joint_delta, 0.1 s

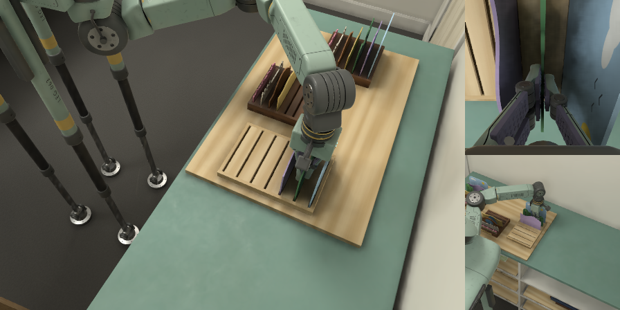R joints -29 104 90 87 76 91 39, 771 -148 90, 0 0 -100, 99 -12 0, 2. Torso joints 619. Base. Camera 763 -621 794, -19 54 -82, 95 33 0

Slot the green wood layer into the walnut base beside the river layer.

R502516486489485518505498 B500500500
